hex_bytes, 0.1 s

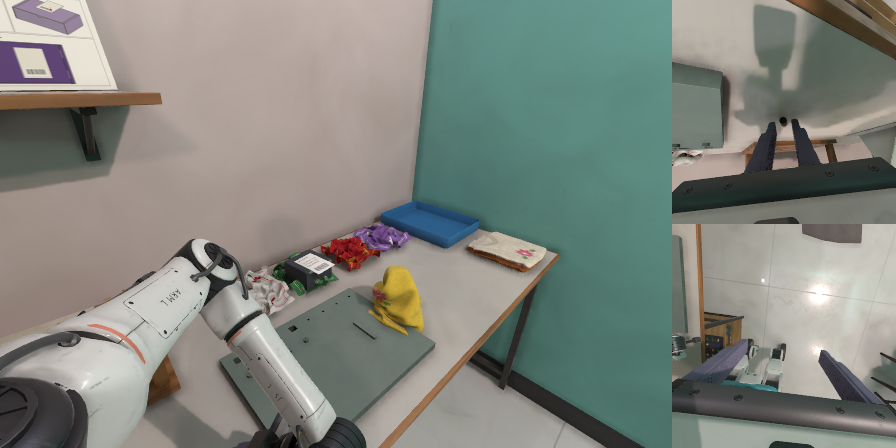R 356 198 27, 0 100 0, 66 0 -75, 128. L -193 588 309, -76 61 25, -31 0 -95, 28. Base. Head 49 24. Camera 614, 0 41 91, 100 0 0

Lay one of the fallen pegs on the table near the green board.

8008008008008008000008037FD827800800800C8B800800800800800
